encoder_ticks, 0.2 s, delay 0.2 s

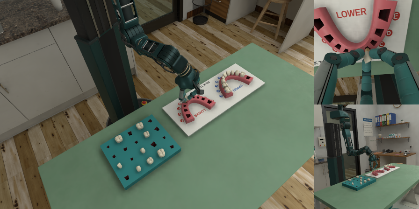R joints 20 4 102 31 -81 130, 441 -71 73, 0 1 -100, -85 -53 0, 10, tips 0 -13 152, 12 7 152, -11 6 152. Torso joints 806. Base. Camera 702 -605 776, -39 48 -78, 83 56 -7
2275,2095,3213,2402,1130,3529,10,0,-13,152,12,7,152,-11,6,152,806,0,0,2048

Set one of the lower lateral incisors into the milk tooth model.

2278,2088,3171,2409,1172,3500,0,0,-7,149,5,3,148,-2,1,147,806,0,0,2048
